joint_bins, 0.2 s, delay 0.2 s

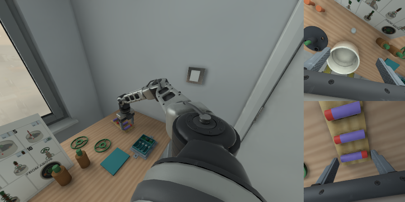R joints 86 62 -116 59 -75 64 11, 462 -522 833, 0 0 -100, -30 -96 0, 77. L joints 106 10 -98 72 -74 90 -111, 494 15 1061, 0 0 -100, 15 -99 0, 110. Torso joints 432. Base. Camera 77 -83 1332, 36 -80 -48, -91 -40 0

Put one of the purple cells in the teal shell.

128 128 128 128 128 128 128 121 128 128 128 128 128 128 128 255 128 128 128 128
